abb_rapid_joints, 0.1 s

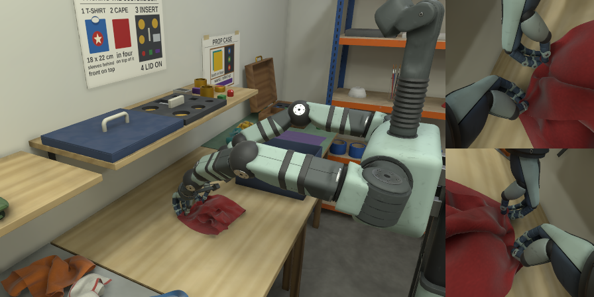R joints 100 -1 35 54 14 -14 -42, 663 -15 18, -1 0 -100, 84 54 -1, 0, tips 14 37 102, 18 48 105, 3 48 104, -11 44 102. L joints 100 6 36 56 17 -11 -44, 675 75 12, -1 0 -100, -90 44 1, 2, tips 13 -35 102, 18 -49 104, 3 -51 104, -10 -47 102. Torso joints 689. Base. Camera 56 915 693, 45 -81 -39, -88 -48 0
T_ROB_R: MoveAbsJ [100.5,-1.0,34.5,54.4,14.2,-14.0,-41.8], vmax, fine, tool0;
T_ROB_R: g_MoveTo 0.0;
T_ROB_R: Set_thumb [13.6,36.8,101.9];
T_ROB_R: Set_index [17.9,48.0,104.6];
T_ROB_R: Set_middle [3.0,47.6,104.3];
T_ROB_R: Set_ring [-10.8,44.3,102.4];
T_ROB_L: MoveAbsJ [99.7,5.7,36.3,56.2,16.6,-11.0,-43.9], vmax, fine, tool0;
T_ROB_L: g_MoveTo 2.3;
T_ROB_L: Set_thumb [13.1,-34.8,101.6];
T_ROB_L: Set_index [18.1,-48.7,104.3];
T_ROB_L: Set_middle [3.1,-50.8,104.0];
T_ROB_L: Set_ring [-10.1,-46.9,102.4];
Set_torso [689.2];
Set_base [0.0,0.0,0.0];

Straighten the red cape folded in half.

T_ROB_R: MoveAbsJ [100.3,-1.1,34.5,54.0,14.2,-14.3,-41.9], vmax, fine, tool0;
T_ROB_R: g_MoveTo 0.1;
T_ROB_R: Set_thumb [14.6,45.3,98.8];
T_ROB_R: Set_index [17.2,39.6,101.4];
T_ROB_R: Set_middle [3.2,45.4,103.3];
T_ROB_R: Set_ring [-10.8,44.2,102.4];
T_ROB_L: MoveAbsJ [99.1,5.5,36.1,55.5,16.5,-11.2,-44.0], vmax, fine, tool0;
T_ROB_L: g_MoveTo 0.0;
T_ROB_L: Set_thumb [13.8,-43.7,98.7];
T_ROB_L: Set_index [17.3,-40.6,101.5];
T_ROB_L: Set_middle [3.2,-48.3,103.0];
T_ROB_L: Set_ring [-10.1,-46.5,102.4];
Set_base [-0.2,0.1,0.0];
